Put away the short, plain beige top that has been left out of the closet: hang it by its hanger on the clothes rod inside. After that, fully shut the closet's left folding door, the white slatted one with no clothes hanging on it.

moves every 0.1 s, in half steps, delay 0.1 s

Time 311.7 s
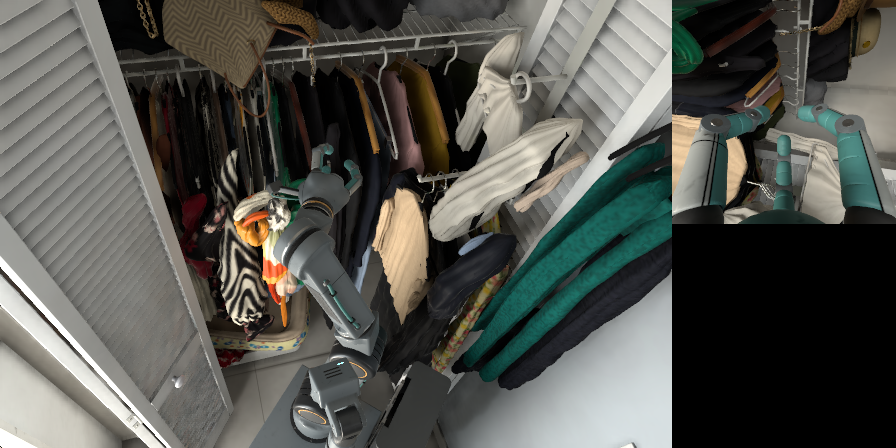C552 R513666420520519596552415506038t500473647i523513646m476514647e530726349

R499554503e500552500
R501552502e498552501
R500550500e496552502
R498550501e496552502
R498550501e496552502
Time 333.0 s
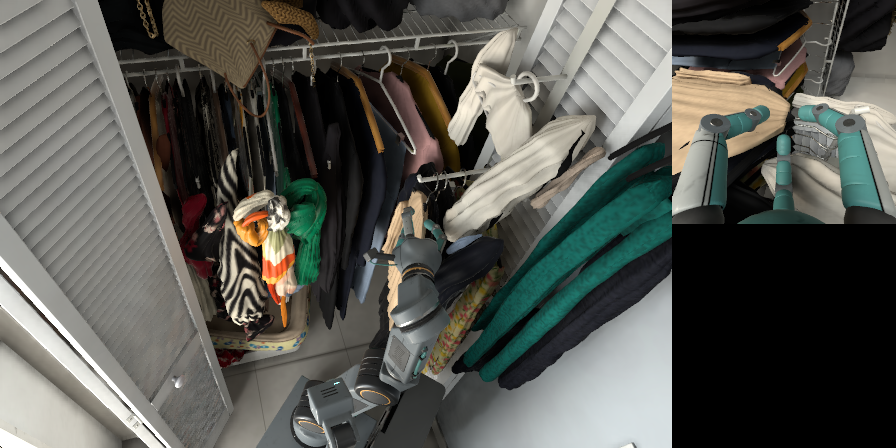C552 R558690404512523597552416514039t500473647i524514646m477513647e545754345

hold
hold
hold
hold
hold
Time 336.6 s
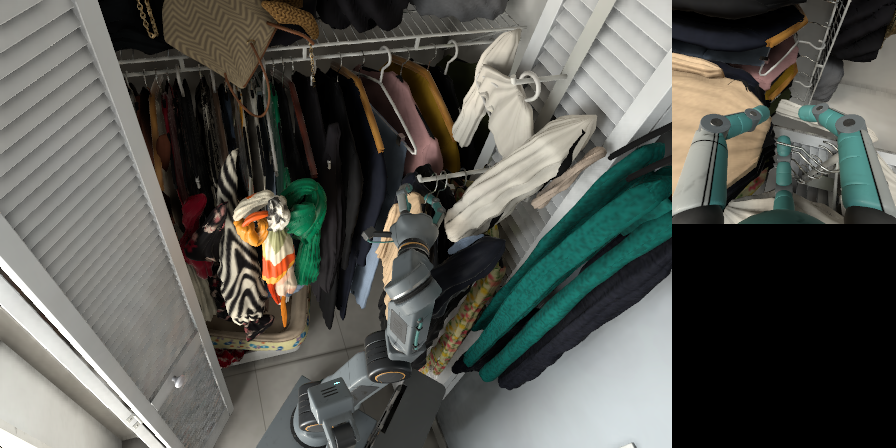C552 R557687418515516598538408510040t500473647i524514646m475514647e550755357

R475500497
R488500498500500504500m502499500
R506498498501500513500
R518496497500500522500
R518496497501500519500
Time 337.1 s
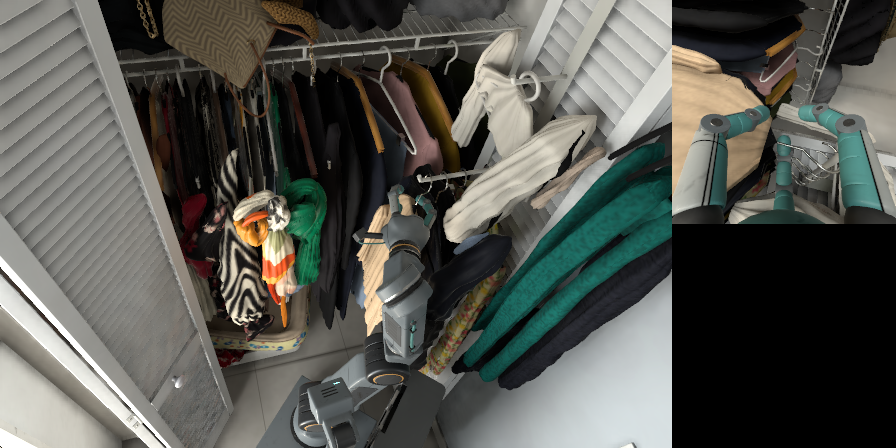C552 R554687417514516598541409510039t500473647i524514646m476514647e549755356

hold
hold
hold
Rm499500500
hold
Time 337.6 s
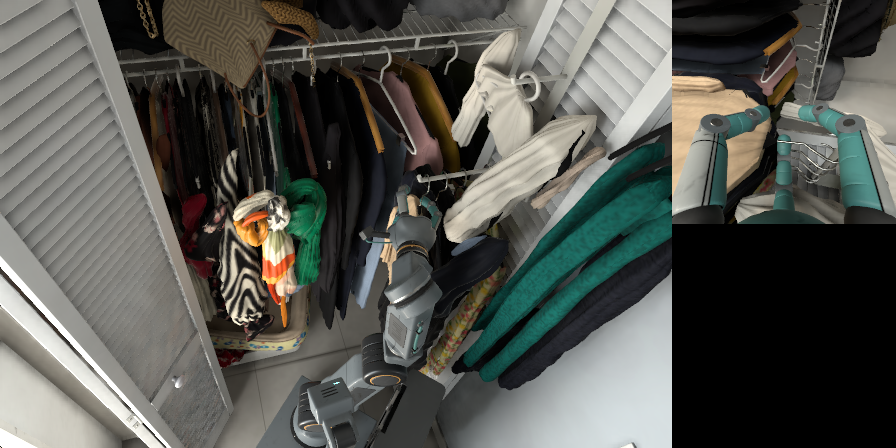C552 R556686416512517598549413509039t500473647i524514646m477514647e548754355

hold
hold
hold
hold
hold
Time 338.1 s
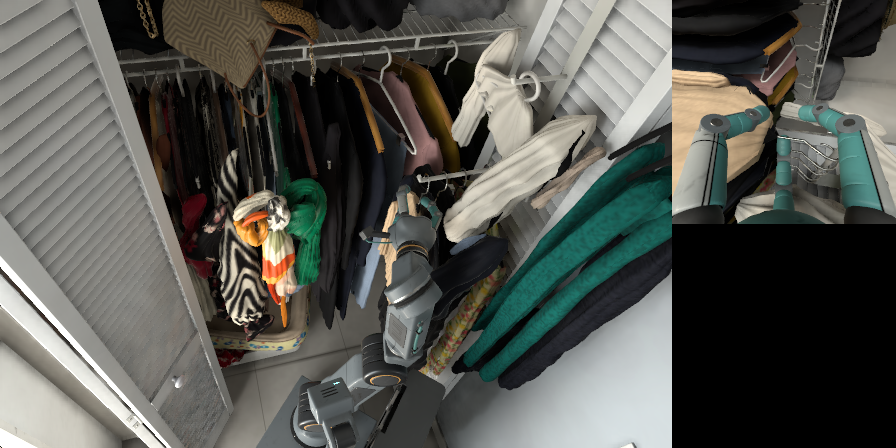C552 R556686416512517598548413509039t500473647i524514646m476514647e548754355

hold
hold
hold
hold
hold
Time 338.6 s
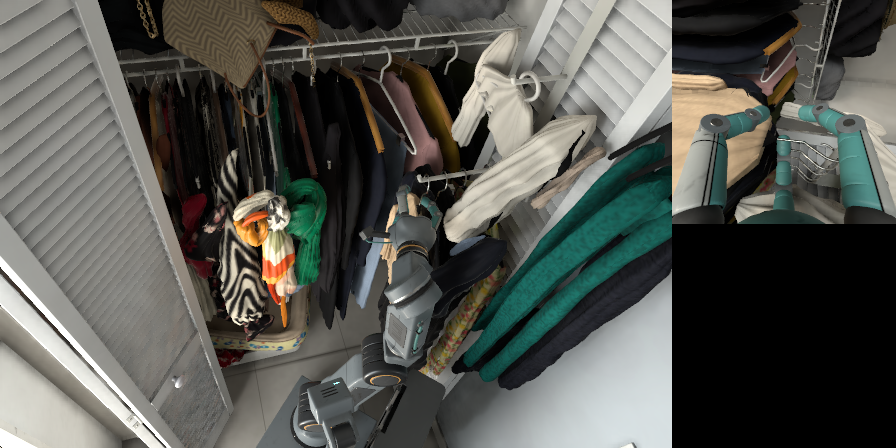C552 R556686416512517598548413509039t500473647i524514646m476514647e548754355

hold
hold
hold
hold
R507502501499500503500
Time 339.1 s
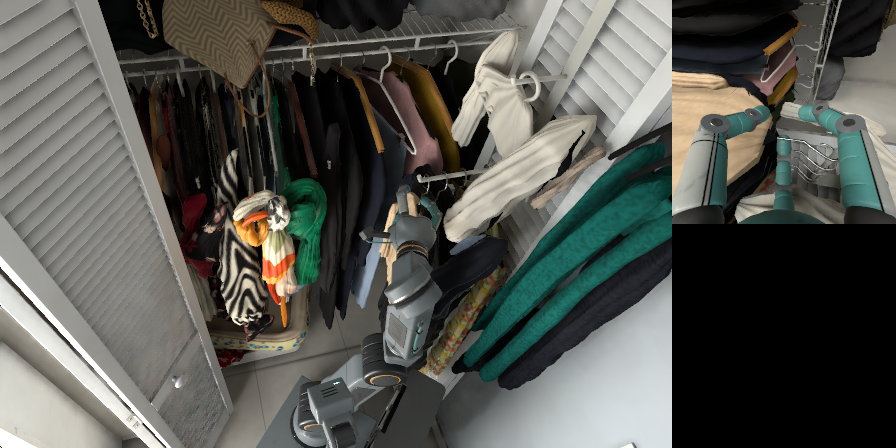C552 R556686416512517598548413509039t500473647i524514646m476514647e548754355

R514506498497500508500
R515518500492500508500
R509530501485502506500
R505540502482500503500
R502540504481500501500
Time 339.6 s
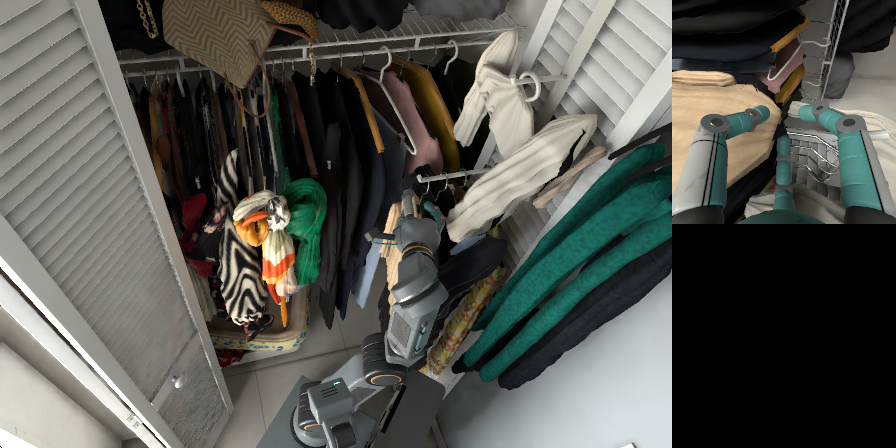C552 R559691416512524596552416515039t500473647i524514646m478516647e548754355

R502530504
hold
R503504503496500502500m495499501
Rt500505500i496498500m501496501
Rm502497501
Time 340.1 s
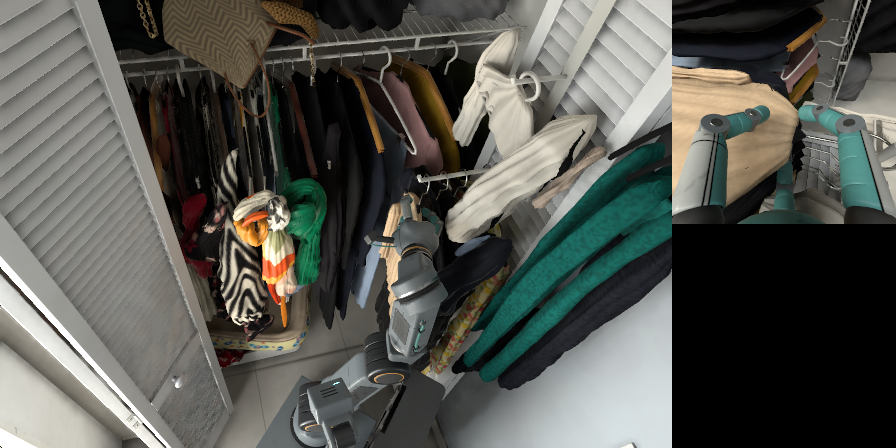C552 R559695416512530595552417520036t500473647i524514646m480513646e550755356

R499500503t500505500i496498500m503498500
Rt500505500i496498500m505498500
Rt500505500i496498500m505498500
Rt500505500i496498500m504497500
Rt500501500i496498500m501499500
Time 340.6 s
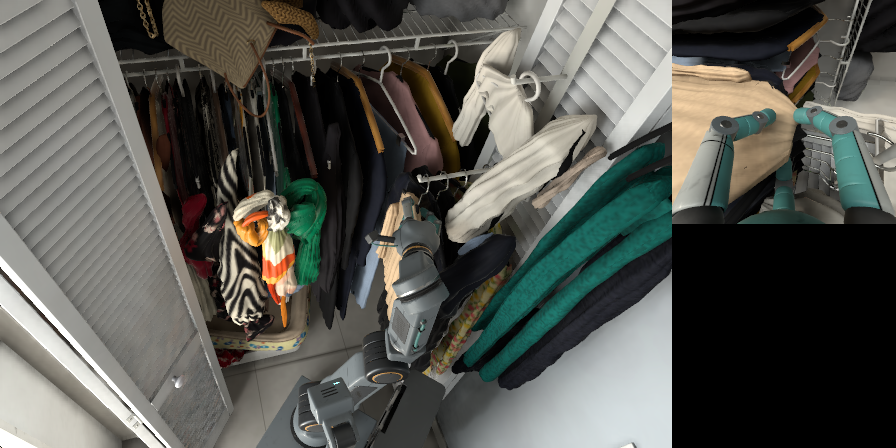C552 R559695416512530595553417520022t500482647i518510647m484509647e549754357

Rt500504498i496497498m506497497
Rt500512494i486492492m516491491
Rt500519490i477487485m525486483
R498496501502500499500t500520489i477488485m527484481
R497484499508500499500i482495490m527483480
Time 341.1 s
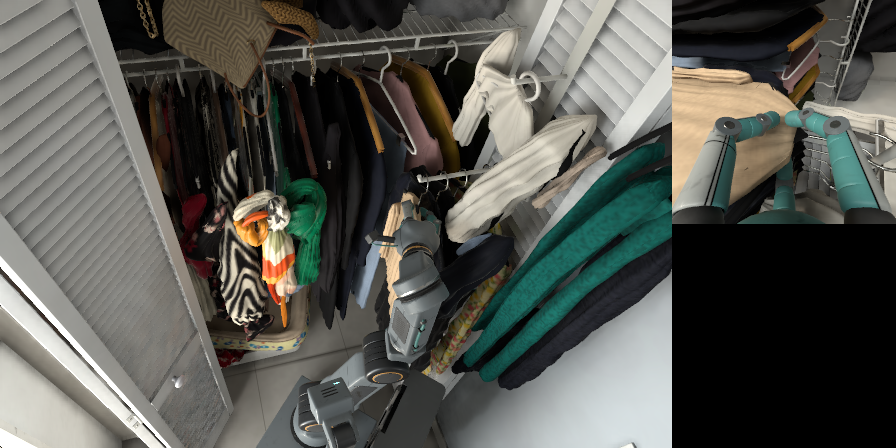C552 R559695416511530595553417520010t500487645i510501641m487510646e549754357

R498468496514502498500i487503495m526479479
R498458496518502497500i488505496m524479480
R496452495520502496500i487506496m522479481
R498452496523502497500i487507496m522478480
R493454494521502498500
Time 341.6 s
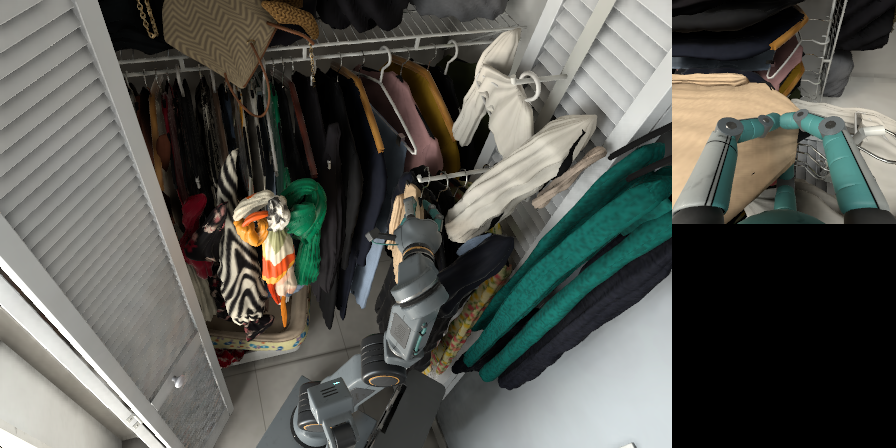C552 R559688415513519597552415510006t500489644i507499640m489510646e547754355

R475468491514502498500i487508496m521477480
R449482487
R431494485502502499500i487509497m521476480
R424498488i487510497m520475480
R416500500499502498500i487511497
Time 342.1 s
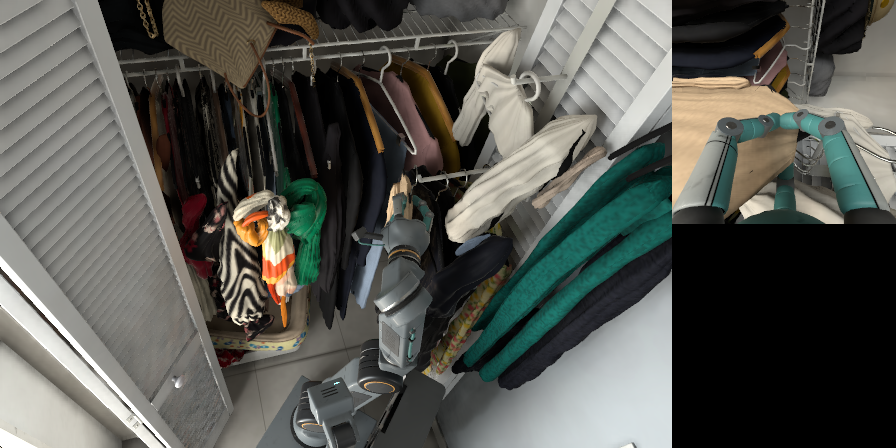C552 R549682412515511598551414502006t500489644i507499641m489509645e545753350

R413500510i488512497m520475480
R438500513
R466498508i488513497m521474479
R493498503
Ri486496490m525485482
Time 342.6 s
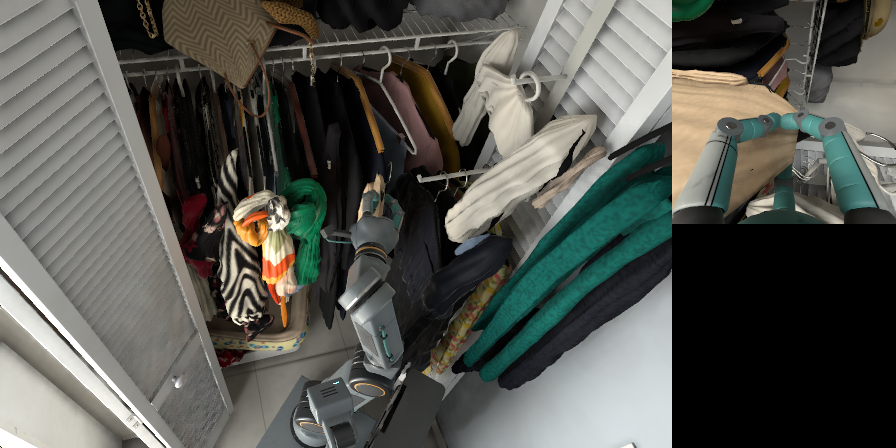C552 R538682413516512598551414502006t500489644i507500641m487508646e541752349

hold
hold
hold
Ri485499491m520482484
hold
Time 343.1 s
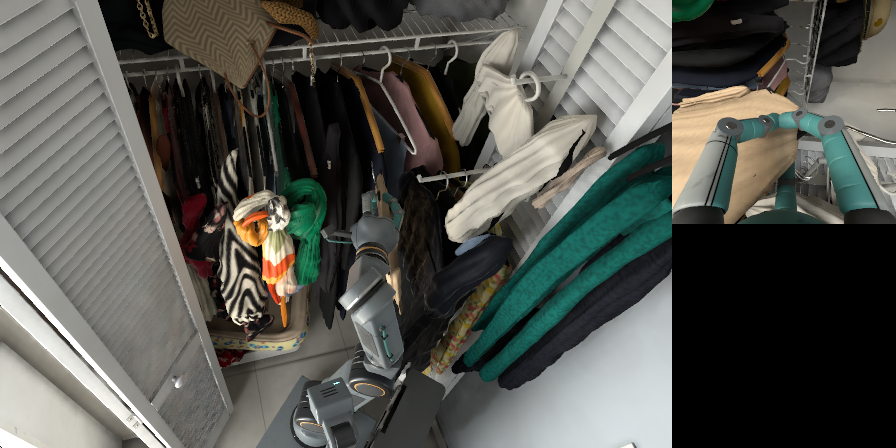C552 R538682413515512598551414502006t500489644i508497640m491510645e541752349

R499490503e504492498
R499480503e504480498
R498466501i485499492m519481484e504466498
R498454501e499456498
R498442501e486446504
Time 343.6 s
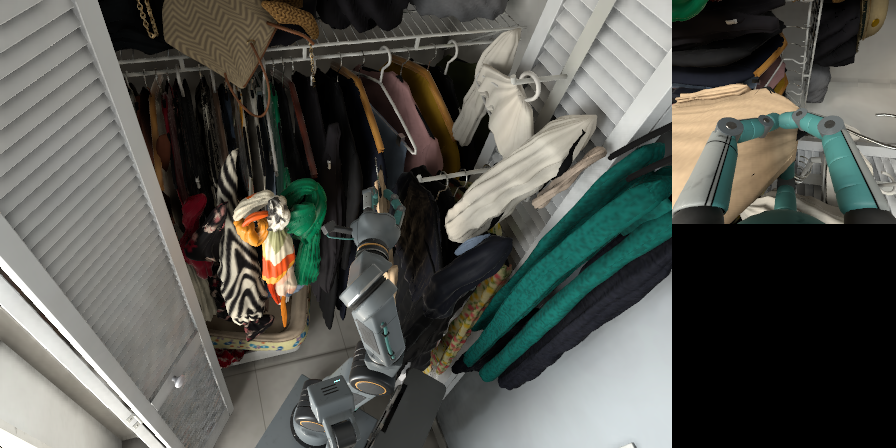C552 R538677413515512598551414502006t500489644i507497640m491510645e541747349

R497434503e473440507
R497436503e476442506
R497440503m519480484e488446503
R501444502e502448499
R498446501e506448498
